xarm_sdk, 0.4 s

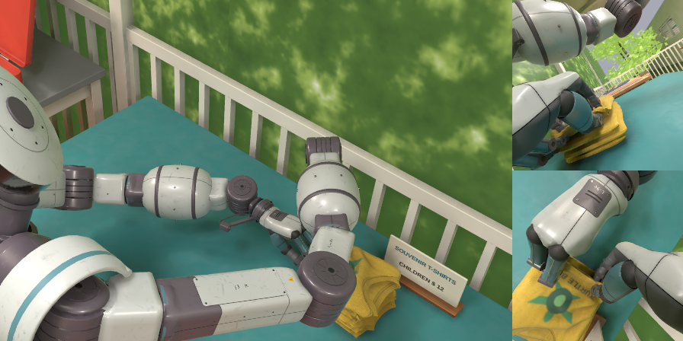R 817 -262 82, 0 -73 -69, -4 69 -73, 3, tips 23 47 152, 29 71 154, 6 70 154. L 707 -267 83, -1 -72 -69, -4 69 -72, 3, tips 22 -50 151, 30 -73 154, 6 -72 153. Base. Camera -318 -859 1414, 60 45 -66, 65 -76 6
right.set_servo_cartesian([816.6, -261.7, 82.0, -133.3, -1.6, -178.5])
right.set_gripper_position(20)
right.move_thumb(22.9, 46.9, 152.3)
right.move_index(29.0, 70.6, 154.1)
right.move_middle(6.4, 69.6, 153.5)
left.set_servo_cartesian([707.3, -267.4, 82.5, -133.9, -2.0, -179.0])
left.set_gripper_position(19)
left.move_thumb(22.1, -49.6, 150.8)
left.move_index(30.1, -73.1, 154.0)
left.move_middle(6.2, -72.3, 153.3)
base.move(0.0, 0.0, 0.0)

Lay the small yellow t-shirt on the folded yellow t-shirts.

right.set_servo_cartesian([816.6, -259.1, 85.2, -133.3, -1.6, -178.5])
right.set_gripper_position(131)
right.move_thumb(21.5, 38.5, 153.4)
right.move_index(29.9, 76.4, 155.0)
right.move_middle(5.7, 76.3, 154.8)
left.set_servo_cartesian([707.3, -264.1, 85.8, -133.9, -2.0, -179.0])
left.set_gripper_position(178)
left.move_thumb(21.4, -34.8, 153.5)
left.move_index(30.0, -79.9, 154.9)
left.move_middle(6.2, -79.7, 154.9)
